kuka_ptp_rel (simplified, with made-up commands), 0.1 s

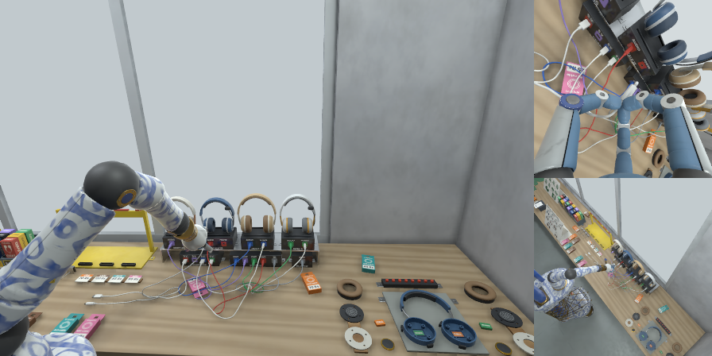R joints 60 42 41 110 68 -7 -40, 614 -221 196, 66 -6 -75, 28 -91 32, 2, tips 0 -11 133, 8 4 130, -6 5 134. Torso joints 589. Base. Camera -289 -551 784, 94 8 -33, 7 -100 -4

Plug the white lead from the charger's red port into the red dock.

PTP_REL {A1 -1.42, A2 3.79, A3 -1.18, A4 -3.80, A5 1.15, A6 -0.02, A7 -2.98}
GRIP(0.0)
